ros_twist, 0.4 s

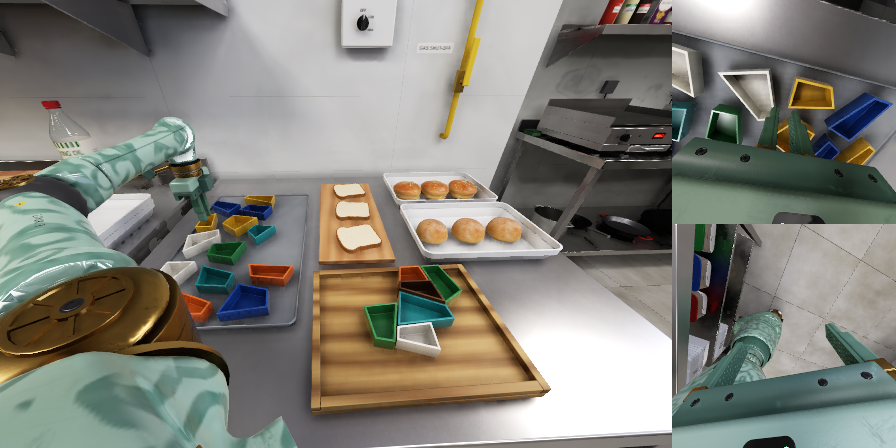R 348 -329 1088, 0 0 -100, -1 -100 0, 110. L 239 743 950, 1 -1 -100, 60 80 0, 15. Base. Head 50 34. Camera 161 69 1301, 53 64 -56, 77 -64 0

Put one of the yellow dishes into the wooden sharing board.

right_twist: {linear: {x: 0.000, y: 0.000, z: 0.000}, angular: {x: 0.00, y: 0.00, z: 0.00}}
right_gripper: {position: 0.110}
left_twist: {linear: {x: -0.027, y: 0.046, z: -0.022}, angular: {x: 0.00, y: 0.00, z: 0.00}}
left_gripper: {position: 0.015}
cmd_vel: {linear: {x: 0.000, y: 0.000}, angular: {z: 0.000}}
head: {pan: 0.00, tilt: 0.00}
